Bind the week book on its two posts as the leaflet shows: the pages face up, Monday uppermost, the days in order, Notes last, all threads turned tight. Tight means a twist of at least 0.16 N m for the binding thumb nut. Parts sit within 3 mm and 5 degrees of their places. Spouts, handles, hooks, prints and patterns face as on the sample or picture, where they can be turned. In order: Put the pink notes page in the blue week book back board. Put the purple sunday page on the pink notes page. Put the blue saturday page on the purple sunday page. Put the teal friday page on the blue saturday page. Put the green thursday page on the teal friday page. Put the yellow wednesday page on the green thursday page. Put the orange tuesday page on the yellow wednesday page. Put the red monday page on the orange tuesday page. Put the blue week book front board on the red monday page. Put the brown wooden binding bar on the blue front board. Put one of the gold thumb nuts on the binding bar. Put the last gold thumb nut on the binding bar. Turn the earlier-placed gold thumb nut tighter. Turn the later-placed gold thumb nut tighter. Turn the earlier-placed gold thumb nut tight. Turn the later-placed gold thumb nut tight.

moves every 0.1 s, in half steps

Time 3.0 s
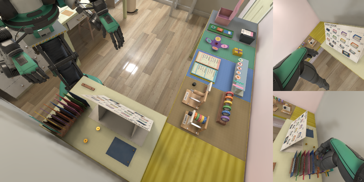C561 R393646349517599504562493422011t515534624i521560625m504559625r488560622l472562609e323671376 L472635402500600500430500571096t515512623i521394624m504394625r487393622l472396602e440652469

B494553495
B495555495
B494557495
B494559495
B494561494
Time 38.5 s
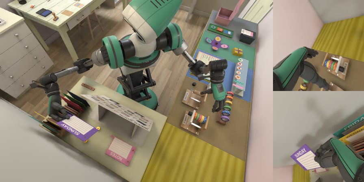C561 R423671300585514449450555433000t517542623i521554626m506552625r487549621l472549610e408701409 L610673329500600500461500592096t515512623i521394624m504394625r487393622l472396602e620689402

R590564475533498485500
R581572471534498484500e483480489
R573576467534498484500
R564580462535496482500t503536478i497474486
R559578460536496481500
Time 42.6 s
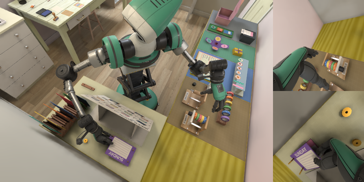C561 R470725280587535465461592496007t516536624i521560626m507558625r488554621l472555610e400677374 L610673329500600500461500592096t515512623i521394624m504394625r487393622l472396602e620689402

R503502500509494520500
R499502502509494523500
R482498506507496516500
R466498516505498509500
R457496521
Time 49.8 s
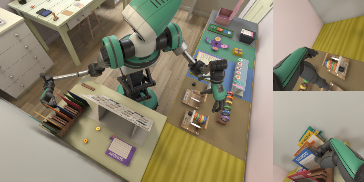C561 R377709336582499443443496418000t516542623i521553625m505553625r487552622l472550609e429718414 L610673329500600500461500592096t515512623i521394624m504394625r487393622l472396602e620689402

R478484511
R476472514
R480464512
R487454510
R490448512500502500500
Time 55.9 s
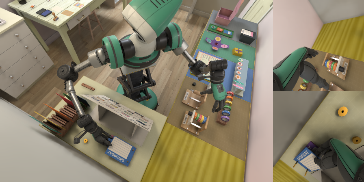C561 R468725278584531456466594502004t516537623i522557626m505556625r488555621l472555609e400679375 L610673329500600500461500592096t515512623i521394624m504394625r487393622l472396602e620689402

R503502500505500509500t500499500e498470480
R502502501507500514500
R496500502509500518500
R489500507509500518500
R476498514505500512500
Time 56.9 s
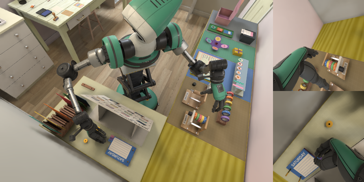C561 R458722283579546459453588509007t516536623i522559626m505557625r487556621l472556609e399680379 L610673329500600500461500592096t515512623i521394624m504394625r487393622l472396602e620689402

R465440533500488490500i499501500m500502501r500504500
R458428548501480483500t499498501
R452422562501476480500r500501501
R451422566498474480500m499501500
R453424573493474484500e506526543
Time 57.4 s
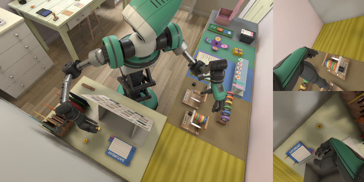C561 R447704296589535472464593502010t515534624i521560626m505559626r487560622l472562609e400689390 L610673329500600500461500592096t515512623i521394624m504394625r487393622l472396602e620689402

R457428578487476487500e508526548
R454434584480480489500e513530557
R450438586474482491500e510516570
R442446587470486496500e507502583
R433452582467488496500e509494587
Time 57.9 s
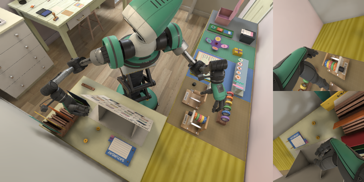C561 R434687318595524482473594480011t515534624i521560626m504560625r487560622l472562609e402693407 L610673329500600500461500592096t515512623i521394624m504394625r487393622l472396602e620689402

R419464573464490496500e513496578
R407472563463492498500e513490570
R397480550464494499500e510496544
R391482538466496501500e504492527
R388488527466498503500e495484512
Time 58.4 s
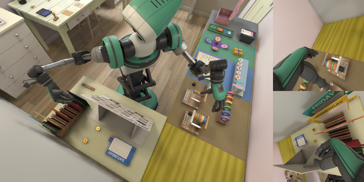C561 R410680333597517481475583450011t515534624i521560626m504560625r487560622l472562609e405692421 L610673329500600500461500592096t515512623i521394624m504394625r487393622l472396602e620689402

R385488520468500505500e491484498
R384488509467502506500e488490480
R385490499467506509500
R388492488466510513500
R393496479466512516500
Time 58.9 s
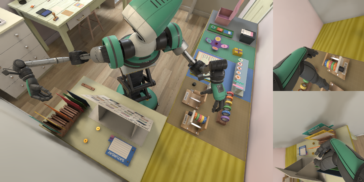C561 R380678335595517473468563429011t515534624i521560626m504560625r487560622l472562609e402688417 L610673329500600500461500592096t515512623i521394624m504394625r487393622l472396602e620689402

R404504475466516516500
R416512473467520515500
R432522473467522515500
R446530471469522516500
R456540472469524516500
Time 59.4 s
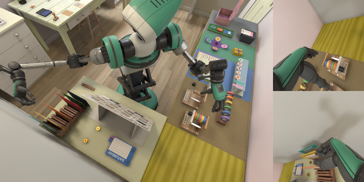C561 R360682328586519453449535421011t515534624i521560626m504560625r487560622l472562609e401690409 L610673329500600500461500592096t515512623i521394624m504394625r487393622l472396602e620689402

R463546472470524514500
R472552474469524513500
R480554474469524513500
R487556474471524513500
R495554475473524511500
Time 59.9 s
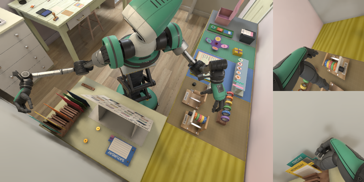C561 R352695321572513432431506428011t515534624i521560626m504560625r487560622l472562609e410704405 L610673329500600500461500592096t515512623i521394624m504394625r487393622l472396602e620689402

R505542478481518508500
R511528483486512504500
R510512490
hold
hold
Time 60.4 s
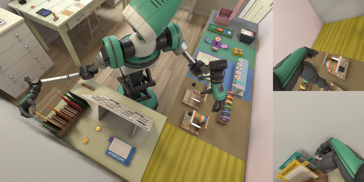C561 R354701317565508424424496435011t515534624i521560626m504560625r487560622l472562609e417711403 L610673329500600500461500592096t515512623i521394624m504394625r487393622l472396602e620689402

hold
R505500491502500501500e499500504
R512500482e503502503
R521500478e509508502
R528500482
R532502483
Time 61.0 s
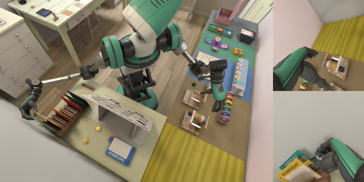C561 R357701313565509424424496435011t515534624i521560626m504560625r487560622l472562609e418712404 L610673329500600500461500592096t515512623i521394624m504394625r487393622l472396602e620689402

R532500483
R530500486
R526498487
R516498493
hold
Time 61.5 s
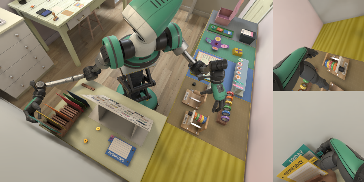C561 R364701309565509424424496435011t515534624i521560626m504560625r487560622l472562609e422716404 L610673329500600500461500592096t515512623i521394624m504394625r487393622l472396602e620689402

R500500500
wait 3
R500500500
hold
hold
R500500500
hold
hold
Rt500505500i500493500m500495500r500494500l500496500
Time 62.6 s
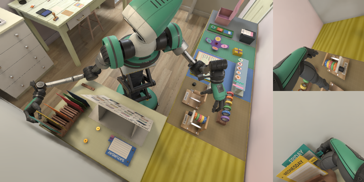C561 R364702309565509424424496435010t515534624i521560626m504560625r487560622l472562609e422716404 L610673329500600500461500592096t515512623i521394624m504394625r487393622l472396602e620689402

hold
Rt500505500i500492499m500494500r500494500l500496500
Rt500503500i500495499m500494500r500495499l500496500
R500500500499500502500t501509497i500494498m500498499r500498499l500492500
R500498500495500503500t503525489i499486494m501495497r501495498
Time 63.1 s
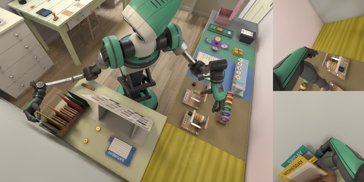C561 R364702309565509424425495435000t515538625i522553626m504553625r487554622l472553609e422716404 L610673329500600500461500592096t515512623i521394624m504394625r487393622l472396602e620689402

R502498501493502502500t505538478i498479489m501492494r501494497
R502498501496502502500t506540475i497478488m501491494
Rt506540476i497477488m500490494l500498500
Rt506538477i498476488
Rm501490495r501494497
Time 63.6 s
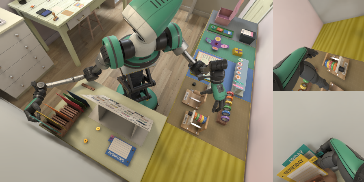C561 R364702309565508424425493435000t515541623i521552625m502552624r487553622l472549609e423716403 L610673329500600500461500592096t515512623i521394624m504394625r487393622l472396602e620689402

R493498502500498500500
R486494507497494500500
R480486512495488503500
R477478515489480507500
R482466516488474508500
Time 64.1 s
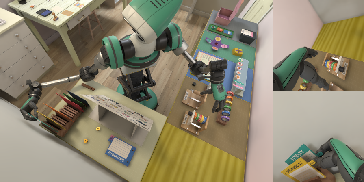C561 R361699311573506432433487427000t515541623i521552626m505552625r487552621l472549609e417712400 L610673328500600500461500592096t515512623i521394624m504394625r487393622l472396602e620689402

R489458517488470508500
R493440518491480508500
R488416521492500509500i498475487m500491495r501497499
R498402519495518509500
R518402512496526507500
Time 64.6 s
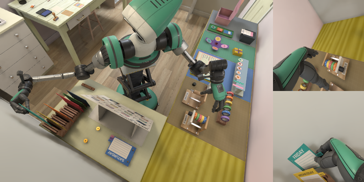C561 R359680316575508434437477426000t516541623i521552626m505552624r488551621l472549609e411705398 L610673329500600500461500592096t515512623i521394624m504394625r487393622l472396602e620689402

R548418495500520503500
R576440474507508498500e522520533
R594462458514498493500
R600474453516494490500
R600482453516492487500
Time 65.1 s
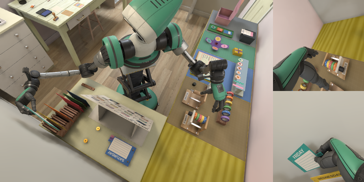C561 R377668309572512431433484427000t516541623i521552626m505552624r488551621l472549609e415710406 L610673329500600500461500592096t515512623i521394624m504394625r487393622l472396602e620689402

R600488453516490487500
R602494454519490487500
R604498458521492486500
R604504464523494485500
R605510470525494482500
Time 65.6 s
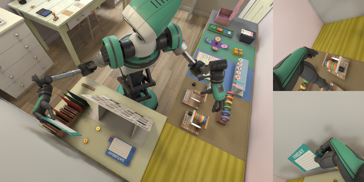C561 R407667297578514440438508422000t516541623i521552626m505552624r488551621l472549609e414708409 L610673329500600500461500592096t515512623i521394624m504394625r487393622l472396602e620689402

R604520474528496482500e484482513
R601530477529498480500e484480510
R590538481532498480500t505538477m500492496r500498499
R576544482533500478500
R564552482533500478500
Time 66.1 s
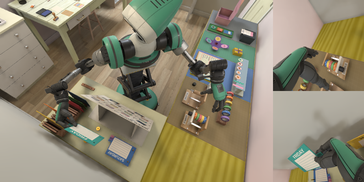C561 R431676292582515445444540427000t516541623i521552626m504552624r488551621l472549609e411704410 L610673329500600500461500592096t515512623i521394624m504394625r487393622l472396602e620689402

R551558482533498478500
R538562479532496480500
R530562476534496481500
R527562476534496481500
R526562477534496481500
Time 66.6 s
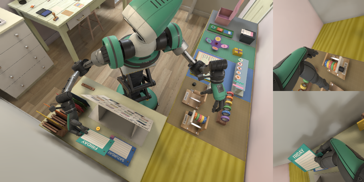C561 R440692286586515452456568442000t516541623i521552626m504552624r488551620l472549609e407701404 L610673329500600500461500592096t515512623i521394624m504394625r487393622l472396602e620689402

R528562479534496481500
R531558478535496482500e483476460
R539552480537498486500
R547546484537500489500
R556540489537500489500
